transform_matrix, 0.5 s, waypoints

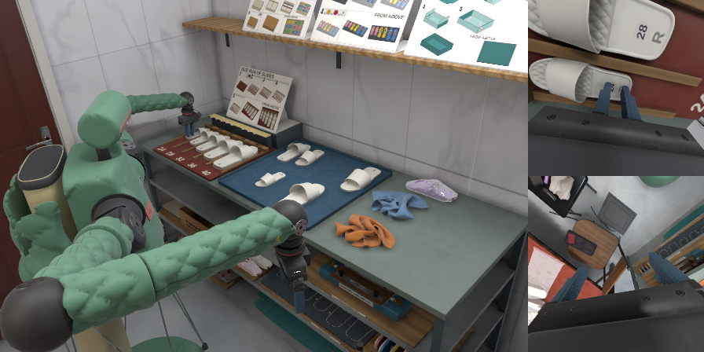R 490 -553 275, 0 0 -100, 0 100 0, 110. L 351 1076 33, -5 -3 -100, -87 -49 5, 18. Base. Camera 296 -1325 1043, 17 86 -49, 97 -23 -8
right matrix: -1.000 0.001 -0.002 0.490 0.001 1.000 0.001 -0.553 0.002 0.001 -1.000 0.275; gripper: 0.110
left matrix: 0.488 -0.872 -0.045 0.351 -0.873 -0.487 -0.026 1.076 0.001 0.052 -0.999 0.033; gripper: 0.018
base: 0.000 0.000 0.000

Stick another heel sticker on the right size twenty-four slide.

right matrix: -1.000 0.001 -0.002 0.491 0.001 1.000 0.001 -0.551 0.002 0.001 -1.000 0.276
left matrix: 0.488 -0.873 -0.011 0.348 -0.873 -0.488 -0.010 1.075 0.003 0.014 -1.000 0.038
